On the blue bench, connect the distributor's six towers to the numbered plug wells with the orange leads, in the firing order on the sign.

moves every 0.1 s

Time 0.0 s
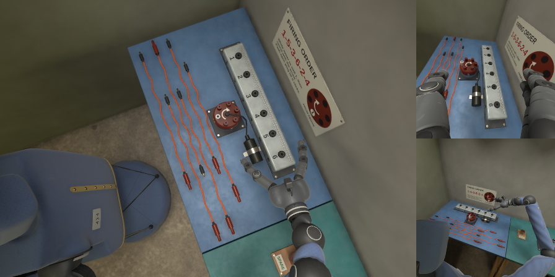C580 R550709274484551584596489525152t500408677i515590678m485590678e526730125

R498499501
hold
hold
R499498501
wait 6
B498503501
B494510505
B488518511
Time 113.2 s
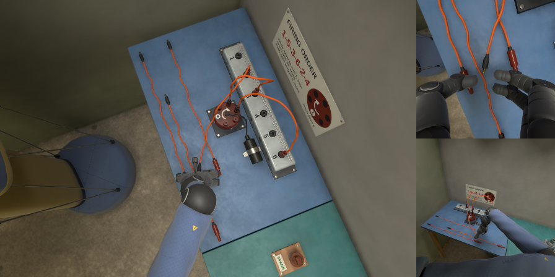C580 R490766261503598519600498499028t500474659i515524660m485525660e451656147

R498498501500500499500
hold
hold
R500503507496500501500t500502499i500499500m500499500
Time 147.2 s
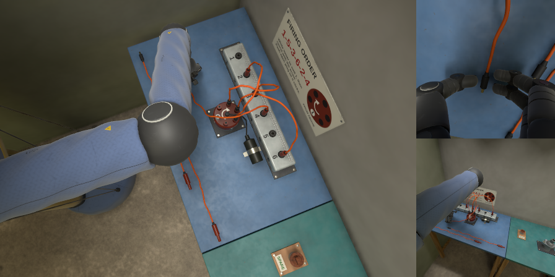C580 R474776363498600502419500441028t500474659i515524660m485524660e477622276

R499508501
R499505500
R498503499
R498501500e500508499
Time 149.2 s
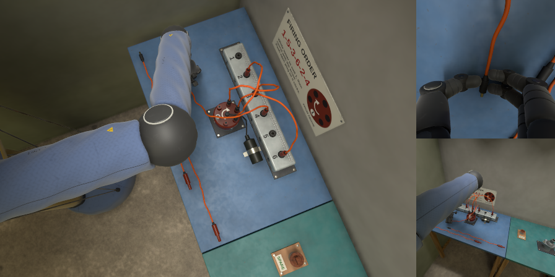C580 R474779363499600502419500441011t500480658i515513659m485514660e477626275

Rt500508497i500495498m500493497
Rt500516491i500489494m500487493
Rt500521487i500484491m500483490
Rt500519488
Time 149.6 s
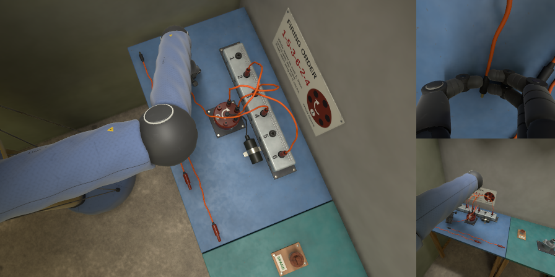C580 R474779363498600502419500441006t500484656i515513658m485513659e477626275

Rt500518489
R499500501
R499494500
R499486500
R499476499501499500500
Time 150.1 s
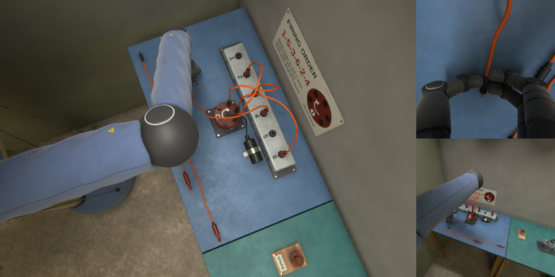C580 R474777362498600502419500441006t500484657i515513658m485513659e477624274

R499469497502499500500
R501463494504497499500t500516491i500486493m500485493
R503457491506495498500t500513493i500489495m500488494e506471472
R503453487506492495500e505465468
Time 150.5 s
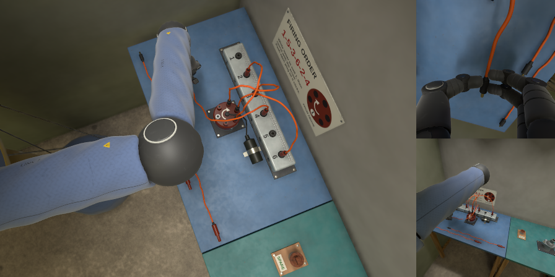C580 R475761360500600508422505438007t500484657i515513659m485513659e480613264

R504452484505490491500t500515492i500487494m500486493e505473463
R505456481503490488500t500516491i500486493e504481464
R506462479502489487500t500518490i500485492m500484492e501478471
R506467479501489486500t500520488i500483491m500482490e499476477
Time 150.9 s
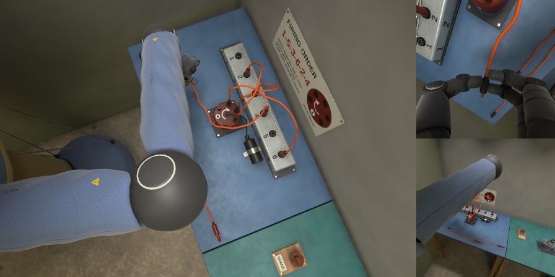C580 R478742352515598515436522427006t500484657i515513659m485513660e481600249

R506472479500490485500
R506478478499491484500
R506482477499492484500t500517490i500485492m500483491e500494482
R507485477498492484500t500516491m500484492e503507477
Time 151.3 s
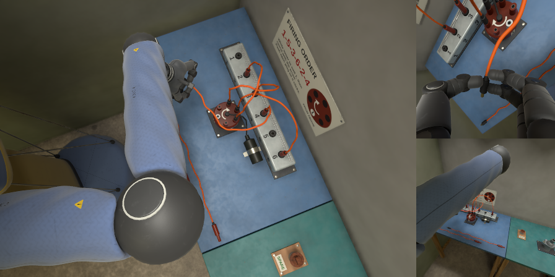C580 R482732342535592519454535418006t500484657i515513660m485513660e480592240

R508489476498492484500t500518489i500484491m500483491e503509480
R507493477498492483500t500520487i500482490m500481489e503513483
R507494478497492483500e503516485
R507496479497493483500e503518487
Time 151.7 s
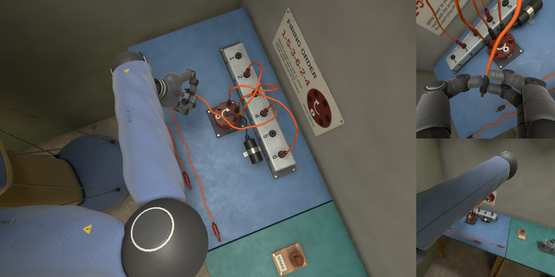C580 R487728331554581522474541413006t500484658i515512660m485513660e481597232

R508498480497493483500e504525485
R508500480496494482500e503523489
R508501480496494482500
R509501482496494482500
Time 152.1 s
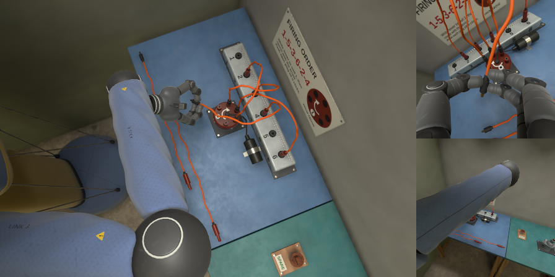C580 R492727322571566525494540409006t500484658i515512660m485513660e483604228

R509503483495494483500
R510504484495495483500e503528493
R511504485495495482500e503540481
R512505486494495482500e500530486
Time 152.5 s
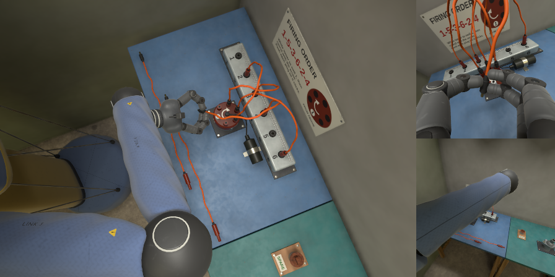C580 R498729315583548528513532406006t500484658i515512660m485513660e483616225

R512505488494495483500e502510508
R511505492494496483500e501503522
R511505496494496483500e501506523
R513507497494496483500e501510526
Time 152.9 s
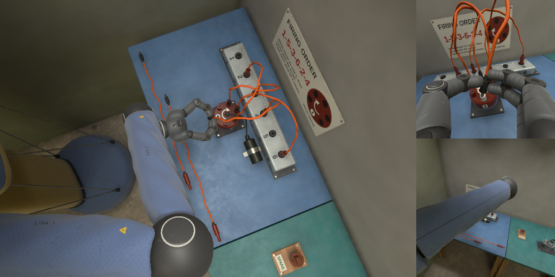C580 R505731310591529530526518405006t500484658i515512660m485513660e484622226

R513508499493495483500e500516525
R515506500492496483500t500519488i500484491m500482490e500518520
R514509500492497484500i500483491
R515511502494497487500
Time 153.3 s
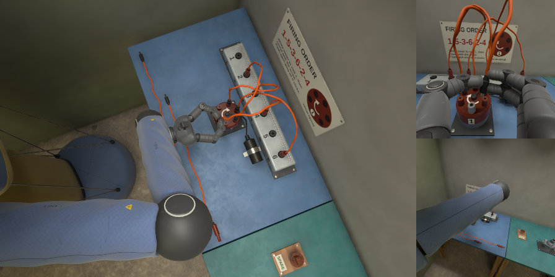C580 R512735310594509534534499406006t500484658i515512660m485513660e484630234

R515513505495498490500t500517490i500485492m500484491
R512511506497499494500t500516491i500486493m500485492
R508509503499500498500t500518490i500485492m500483491
R503504501
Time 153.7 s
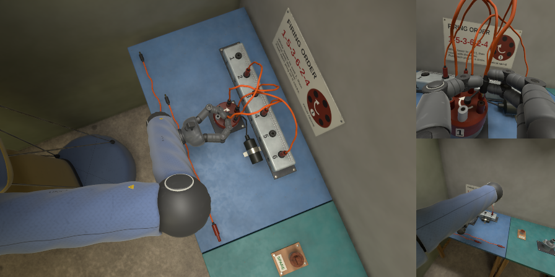C580 R518740312593502536536491407006t500484658i515512660m485513661e483634243

Rt500515491i500487493m500486492
hold
hold
R497501501498500499500
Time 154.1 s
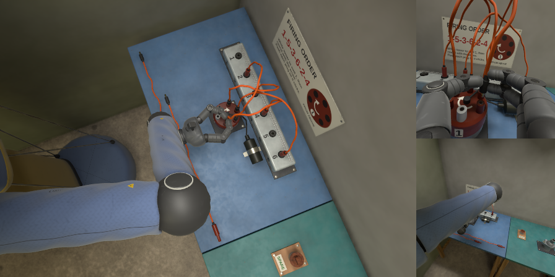C580 R518740312593502536536492407006t500484658i515512660m485513661e483635243

R495504501
R495504500498500499500
R495503500498500499500
R496503500
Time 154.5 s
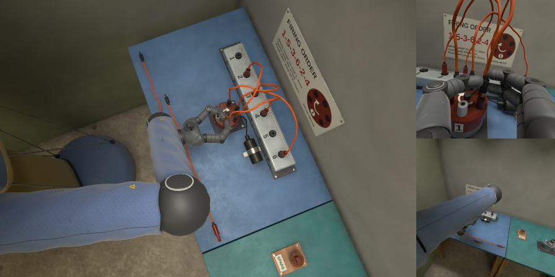C580 R517743312593502536536488407006t500484658i515512660m485513661e483638243

R498503500499500500500
R501504501
R503505502
R501505501
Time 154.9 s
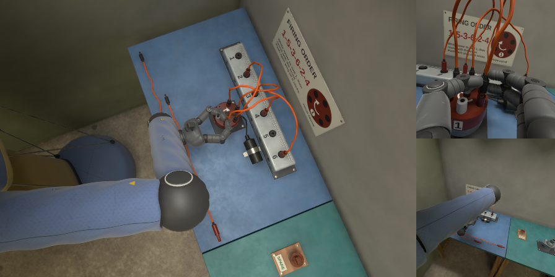C580 R518745312593502536536487408006t500484658i515513660m485513661e482639245

R498505500t500516491i500486492m500485492
Rt500518489i500484491m500483491
Rt500520487i500483489m500482489
Rt500521487i500482489m500481489
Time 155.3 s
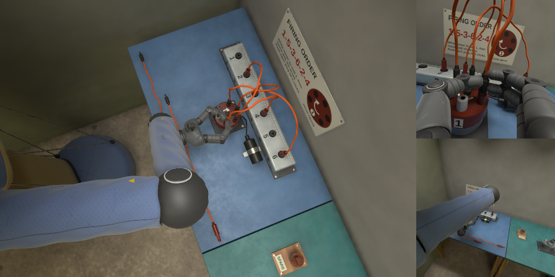C580 R518746312593502536536487408006t500484658i515513660m485513661e482640246

R498500500
hold
R498505500
R498509500
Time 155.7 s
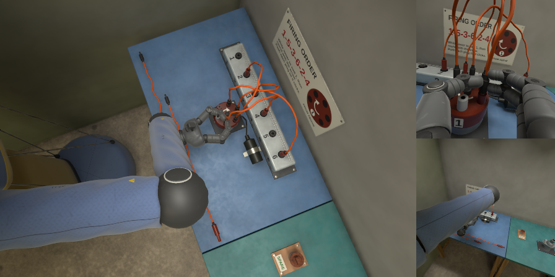C580 R518747312593502536536487408006t500484658i515513660m485513661e482640246

R498512500
R498512500
R498513500
R498512500
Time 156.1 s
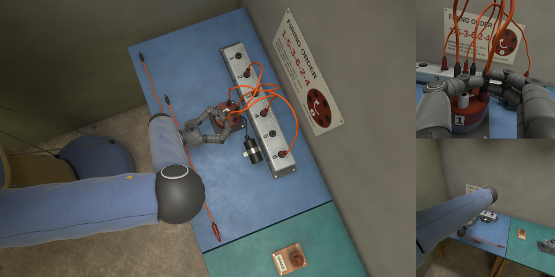C580 R518748312593502536536487408006t500485658i515513660m485514661e481641248

R499507499
R499502499
R498501499
hold
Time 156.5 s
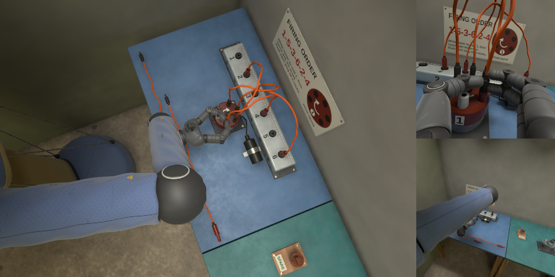C580 R518748312593503536536487408006t500485658i515513660m485513661e482641247

hold
Rt500517489i500484491m500483490
Rt500506496i500496496m500495495
Rt500492501i500509499m500508498
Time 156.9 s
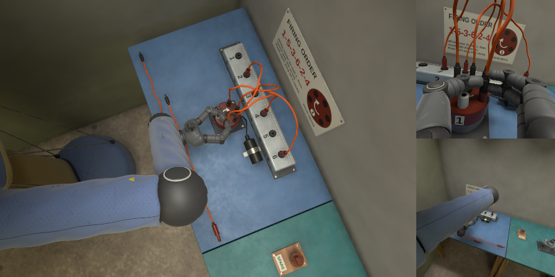C580 R518748312593502536536487408008t500484658i515514660m485514660e482641247

Rt500488501i500513500m500513499
Rt500486501i500514501m500513500
Rt500492500i500508501m500508501
Rt500498500i500502500m500502500
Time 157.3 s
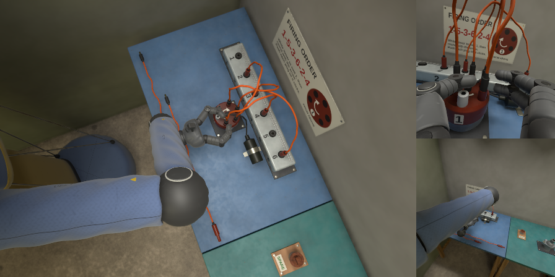C580 R518749312593502536536487407034t500471658i515527660m485527660e482642246

hold
hold
hold
R496499500
R491498498
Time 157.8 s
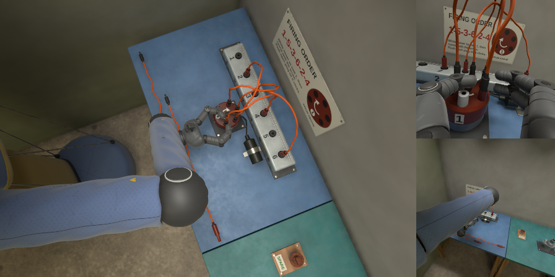C580 R517749312593502536536487407032t500472659i515527660m485527660e482642246

R484496495501500500500
R478493492502500500500
R479493492506500502500
R485493495512501505500
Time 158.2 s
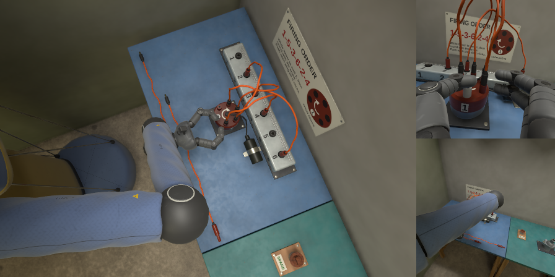C580 R510747309594502535535492407032t500472659i515527660m485527660e482644237

R489495498515501507500
R490495499516502508500
R491495498516502507500
R491495497516503507500
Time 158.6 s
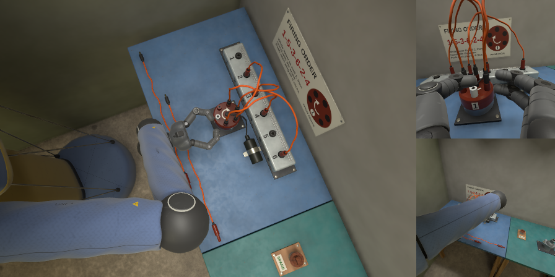C580 R506745308594505533532519407032t500472659i515527660m485527660e482643233

R491494497516503508500
R490493497517503508500e502493497
R490493498516503507500
R490494498515503508500
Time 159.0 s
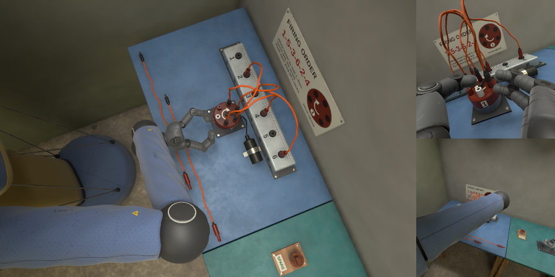C580 R502743306595508530524545414032t500472659i515527660m485527660e482642229

R490493497515504508500
R490492496516504508500
R490493495516504508500
R491493495515505508500
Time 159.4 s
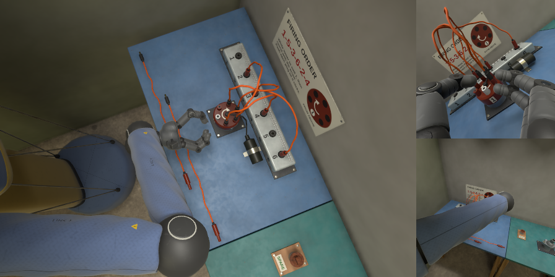C580 R498741304595513527511567427032t500472659i515527660m485527660e482641222

R492493493515505508500
R493493491515505508500
R494493490515505508500
R494494489515506508500
